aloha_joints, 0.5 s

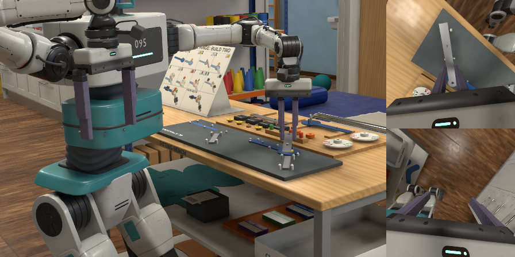R joints -10 111 32 129 -61 93 -133, 303 -319 239, 0 0 -100, 0 -100 0, 128. L joints 90 64 -94 109 89 -86 -22, 428 311 78, 0 0 -100, -93 -37 0, 23. Torso joints 335. Base. Camera 1107 -1222 522, -53 81 -24, 84 54 -4
[1.566, 1.114, -1.637, 1.909, 1.546, -1.506, -0.392, 0.18, -0.172, 1.934, 0.557, 2.252, -1.062, 1.616, -2.314, 1.00, 0.335, 0.000, 0.000, 0.000]

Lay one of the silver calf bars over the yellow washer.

[1.541, 1.097, -1.646, 1.906, 1.524, -1.480, -0.390, 0.00, -0.172, 1.934, 0.557, 2.251, -1.062, 1.616, -2.314, 1.00, 0.335, 0.000, 0.000, 0.000]
